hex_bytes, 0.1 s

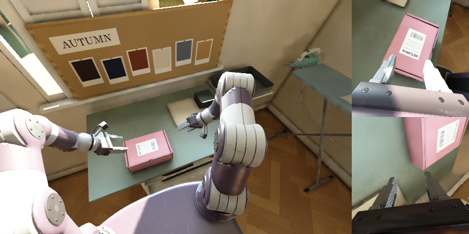R 48 699 480, -62 78 12, -77 -56 -30, 59. L -261 652 354, 57 74 35, 52 -1 -85, 60. Base. Head -22 51. Camera 1645, 0 78 63, 100 0 0

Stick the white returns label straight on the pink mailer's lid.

done
